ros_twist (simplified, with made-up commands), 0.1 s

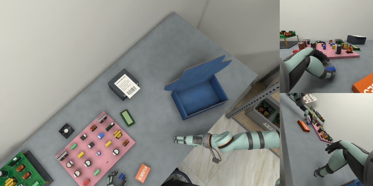R 352 -162 58, 22 26 -94, 60 72 34, 67, tips 12 -1 105, 18 79 105, 4 79 105. L 368 170 21, 46 -61 -65, -86 -48 -17, 31, tips 12 -17 105, 18 -62 106, 3 -61 105. Base. Camera 346 69 1096, 29 -16 -94, -50 -86 0

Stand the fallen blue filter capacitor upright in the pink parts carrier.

right_twist: {linear: {x: 0.000, y: 0.000, z: 0.000}, angular: {x: 0.00, y: 0.00, z: 0.00}}
right_gripper: {position: 0.067}
right_thumb: {thumb_x: 0.000, thumb_y: 0.000, thumb_z: 0.000}
right_index: {index_x: 0.000, index_y: 0.000, index_z: 0.000}
right_middle: {middle_x: 0.000, middle_y: 0.000, middle_z: 0.000}
left_twist: {linear: {x: 0.009, y: -0.001, z: 0.002}, angular: {x: 0.00, y: 0.00, z: 0.00}}
left_gripper: {position: 0.032}
left_thumb: {thumb_x: 0.000, thumb_y: 0.000, thumb_z: 0.000}
left_index: {index_x: 0.000, index_y: 0.000, index_z: 0.000}
left_middle: {middle_x: 0.000, middle_y: 0.000, middle_z: 0.000}
cmd_vel: {linear: {x: 0.000, y: 0.000}, angular: {z: 0.00}}
